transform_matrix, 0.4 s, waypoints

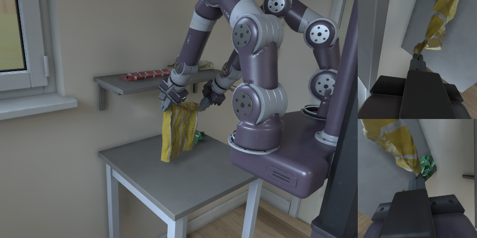R 504 -79 1014, 61 2 -79, 76 -31 57, 3. L 504 123 1050, 57 -9 -81, -81 -22 -54, 2. Base. Camera -332 803 1407, 70 -63 -35, -66 -75 5
right matrix: 0.230 0.761 0.606 0.504 0.952 -0.305 0.022 -0.079 0.202 0.572 -0.795 1.014; gripper: 0.003
left matrix: 0.127 -0.810 0.573 0.504 -0.971 -0.218 -0.094 0.123 0.201 -0.544 -0.814 1.050; gripper: 0.002
base: 0.000 0.000 0.000

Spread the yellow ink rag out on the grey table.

right matrix: 0.229 0.758 0.610 0.504 0.951 -0.309 0.027 -0.079 0.209 0.574 -0.792 1.015; gripper: 0.000
left matrix: 0.127 -0.810 0.573 0.503 -0.971 -0.219 -0.094 0.124 0.202 -0.544 -0.814 1.050; gripper: 0.000
base: -0.001 0.000 0.000
